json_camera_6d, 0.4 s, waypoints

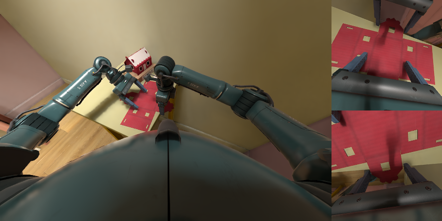R -3 -28 551, 0 56 83, 28 -80 54, 92. L -130 -64 564, 64 57 51, -28 79 -54, 104. Base. Camera 451, 0 -56 -83
{"right": {"position": [-0.003, -0.028, 0.551], "rotation": [-0.960, -0.231, 0.158, 0.280, -0.796, 0.537], "gripper": 0.092}, "left": {"position": [-0.130, -0.064, 0.564], "rotation": [0.718, -0.204, -0.666, -0.277, 0.794, -0.541], "gripper": 0.104}, "base": [0.000, 0.000, 0.000]}

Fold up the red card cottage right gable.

{"right": {"position": [-0.003, -0.027, 0.552], "rotation": [-0.960, -0.235, 0.154, 0.280, -0.791, 0.544], "gripper": 0.088}, "left": {"position": [-0.130, -0.064, 0.564], "rotation": [0.718, -0.204, -0.666, -0.277, 0.794, -0.541], "gripper": 0.104}, "base": [0.000, 0.000, 0.000]}
